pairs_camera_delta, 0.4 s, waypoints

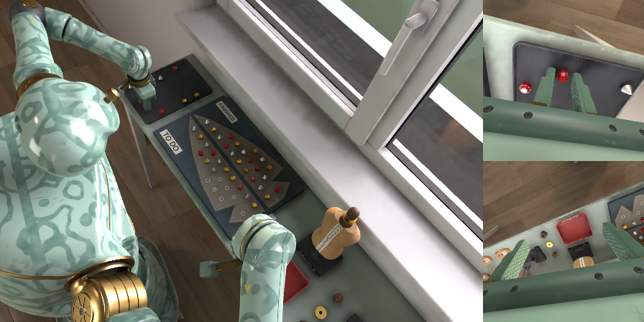R 18 227 741, -7 49 87, -44 -80 42, 110. L -328 -194 1290, -9 48 87, -59 -73 35, 25. Base. Camera 1847, 7 -49 -87

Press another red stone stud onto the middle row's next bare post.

R: position x=+0 y=+0 z=+0 | L: position x=-1 y=+0 z=+0 grip=-25 | base forward=+0 left=+0 turn_left=+0.0
